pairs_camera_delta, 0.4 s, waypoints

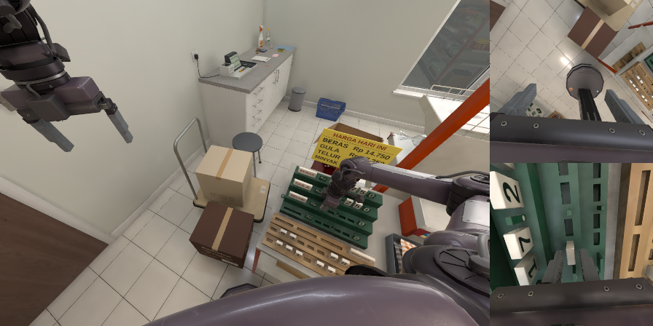R 386 206 786, 1 67 74, -45 66 -59, 26. L -321 -49 356, 0 67 74, 97 -18 16, 110. Base. Head -14 48. Camera 828, 0 -67 -74

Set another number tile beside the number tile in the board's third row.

R: position x=+5 y=-9 z=-64 rotation rx=+0.1 ry=+0.0 rz=+0.0 | L: position x=+0 y=+0 z=+0 rotation rx=+0.1 ry=+0.0 rz=-0.1 | base forward=+0 left=+0 turn_left=+0.0
